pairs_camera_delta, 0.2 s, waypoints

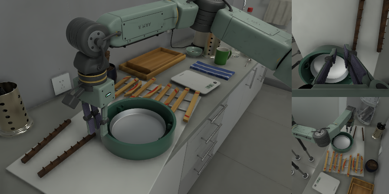R -126 82 561, -4 83 55, -85 -32 42, 21. Base. Camera 467, 2 -84 -54

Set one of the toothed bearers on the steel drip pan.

position x=-52 y=+14 z=-3 rotation rx=-0.2 ry=+0.7 rz=+0.5 | base forward=+0 left=+0 turn_left=+0.0
